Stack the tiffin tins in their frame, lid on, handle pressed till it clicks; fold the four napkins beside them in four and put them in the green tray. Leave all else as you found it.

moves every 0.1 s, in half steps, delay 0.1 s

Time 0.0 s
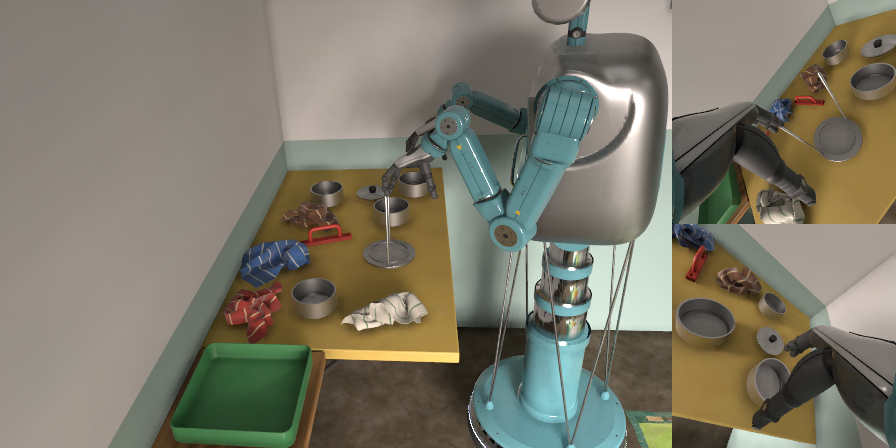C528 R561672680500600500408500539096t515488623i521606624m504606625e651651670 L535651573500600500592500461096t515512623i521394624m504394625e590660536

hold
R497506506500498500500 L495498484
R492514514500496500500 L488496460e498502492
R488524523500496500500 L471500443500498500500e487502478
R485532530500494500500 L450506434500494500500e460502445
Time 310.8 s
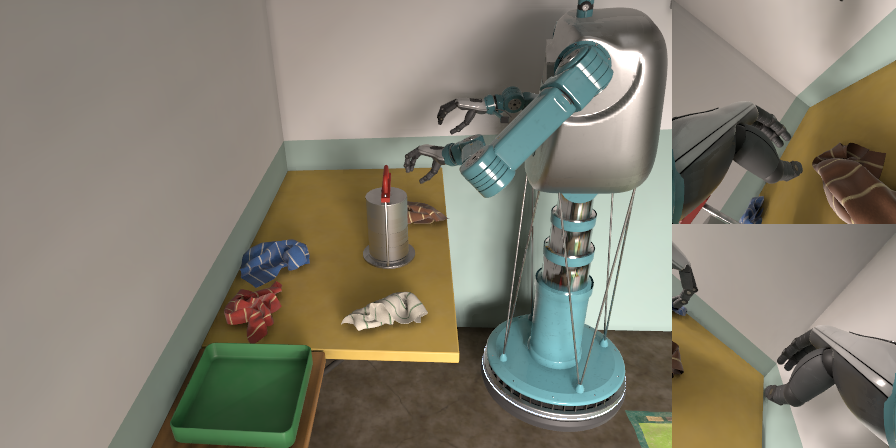C528 R582656703434574509426433510037t515521624i521573625m504573625e702651694 L550671643453584525558551436036t515479624i521428625m504428625e575628545

L560488432501496513500
L544494444501494509500
L525500464
L511502484499498503500
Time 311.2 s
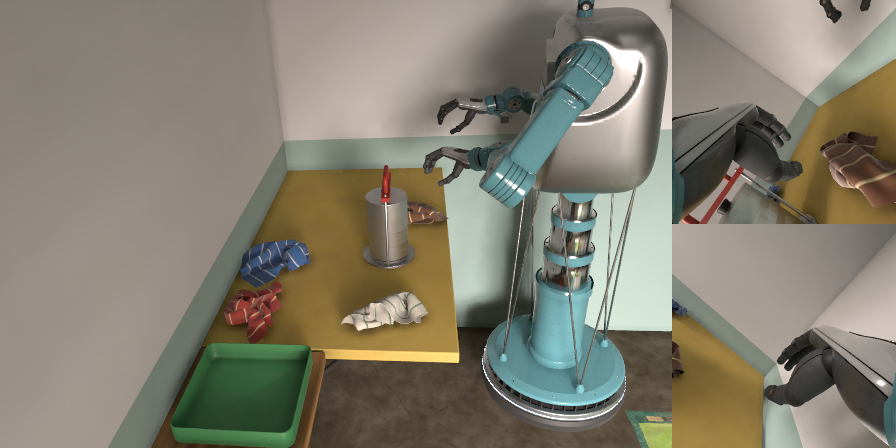C528 R582656703434574509426433510037t515521624i521573625m504573625e702651694 L561668629445580524555557439036t515479624i521428625m504428625e582629533

hold
hold
hold
B500502500
B499508502
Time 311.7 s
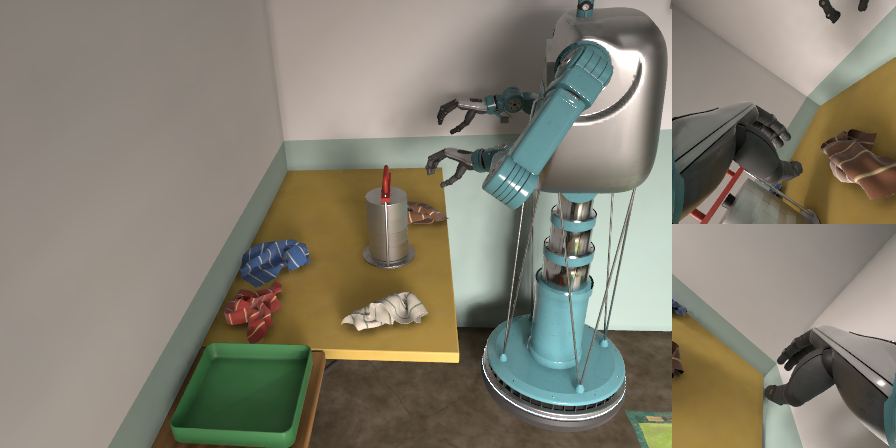C528 R582656703434574509426433510037t515521624i521573625m504573625e702651694 L562668628444579524555557439036t515479624i521428625m504428625e584629531

B498517504
B497526506
B497534508
B496541509
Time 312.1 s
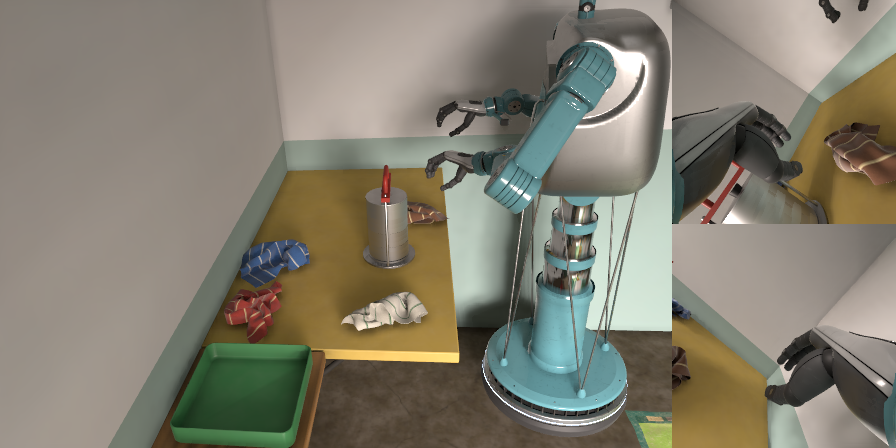C528 R579656695434574508426433509037t515521624i521573625m504573625e700651688 L560668621444579523556557440036t515479624i521428625m504428625e583629524

B495548511
B494554512
B493558513
B493562514
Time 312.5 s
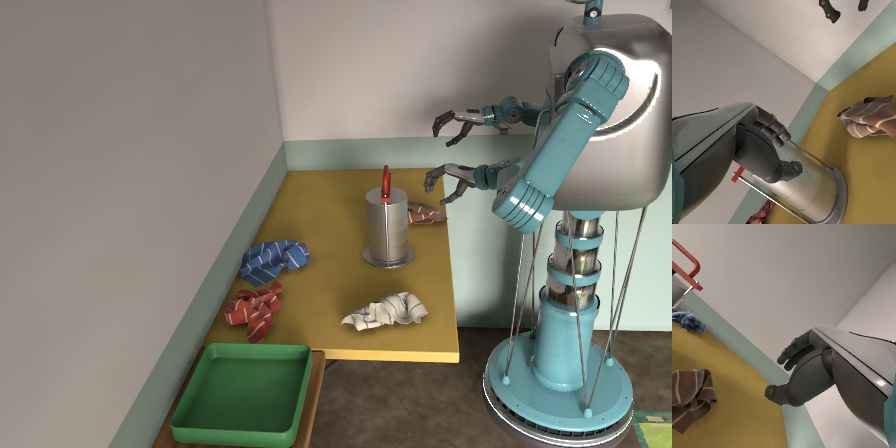C528 R572656672433574506426433507037t515521624i521573625m504573625e693651668 L556668596443579521558557442036t515479624i521428625m504428625e582629501

B493565515
L500500500 B492567516
B492567516
B493566515
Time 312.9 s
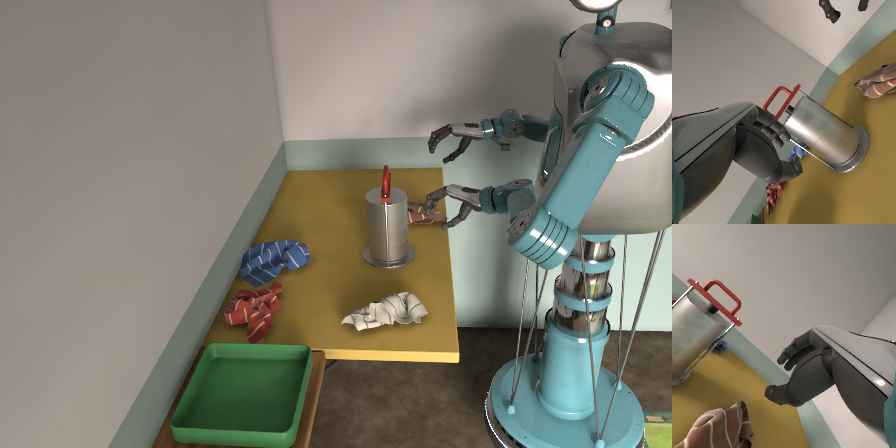C528 R564656639433574503426433503037t515521624i521573625m504573625e685651641 L551668563442579519560557444036t515479624i521428625m504428625e582629468

B493564514
B493561514
B493557513
B494552512
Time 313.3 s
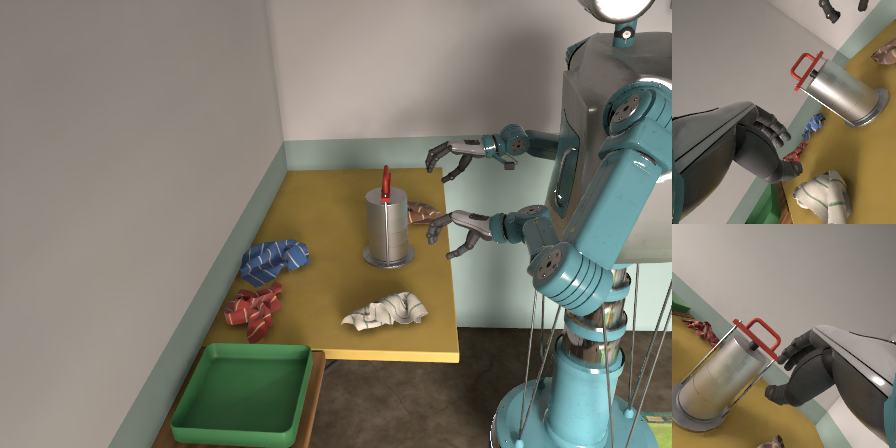C528 R558656605433574500426433500037t515521624i521573625m504573625e678651613 L548668529441579516563557447036t515479624i521428625m504428625e583629436

B495546511
B496540509
B497532507
B497524506
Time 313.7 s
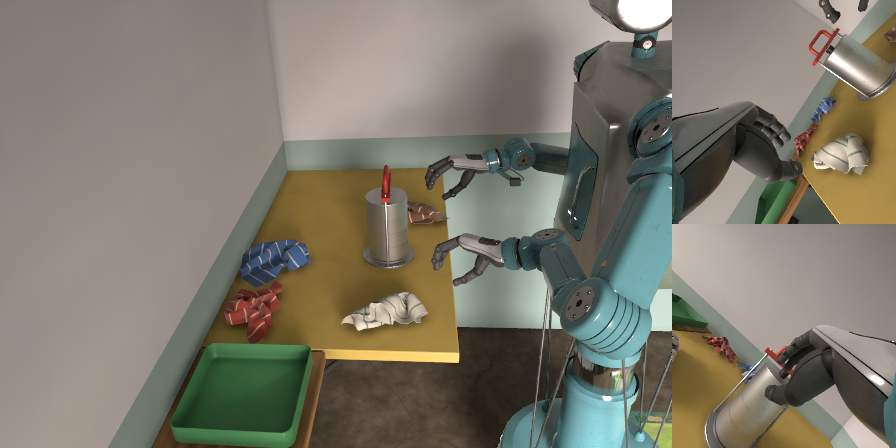C528 R554656581433574498426433497037t515521624i521573625m504573625e674651593 L547668504441579514565557449036t515479624i521428625m504428625e585629413

B498515504
B499507501
hold
hold
